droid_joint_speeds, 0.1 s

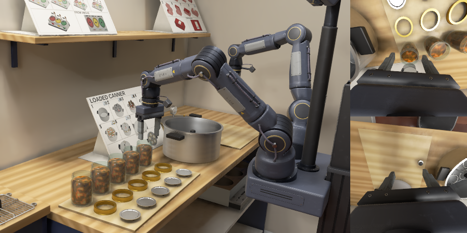R joints -15 13 -29 93 -14 72 -19, 431 -340 232, 0 0 -100, -17 99 0, 76. L joints 14 40 24 78 -38 71 5, 550 237 141, 0 0 -100, 26 97 0, 74. Torso joints 538. Base. Camera -241 1505 613, 46 -85 -25, -87 -49 7

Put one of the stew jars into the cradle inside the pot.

[0.00, 0.00, 0.00, 0.00, 0.00, 0.00, 0.00, 0.31, -0.02, 0.04, -0.01, -0.04, -0.01, 0.00, 0.01, 0.33, 0.000, 0.000, 0.000, 0.00]
